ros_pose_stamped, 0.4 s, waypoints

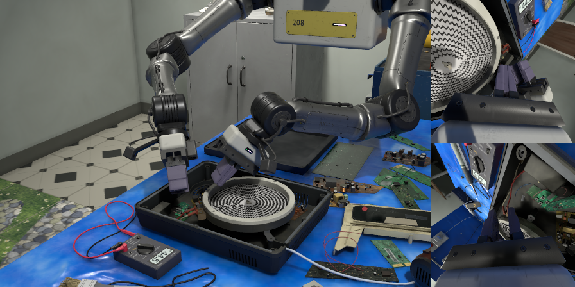R 704 -72 103, 47 43 -77, -66 -41 -63, 20. L 664 4 124, 46 -48 -75, 51 -55 67, 0. Camera 1427 479 566, -78 -49 -38, -52 85 -3
right_pose: {position: {x: 0.7045, y: -0.0724, z: 0.1026}, orientation: {x: -0.831, y: 0.441, z: -0.113, w: 0.319}}
right_gripper: {position: 0.0203}
left_pose: {position: {x: 0.6641, y: 0.0040, z: 0.1242}, orientation: {x: 0.870, y: 0.341, z: 0.133, w: 0.331}}
left_gripper: {position: 0.0000}

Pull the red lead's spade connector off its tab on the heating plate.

right_pose: {position: {x: 0.7054, y: -0.0705, z: 0.0843}, orientation: {x: -0.831, y: 0.441, z: -0.114, w: 0.319}}
left_pose: {position: {x: 0.6638, y: 0.0039, z: 0.1045}, orientation: {x: 0.870, y: 0.341, z: 0.133, w: 0.331}}
left_gripper: {position: 0.0010}
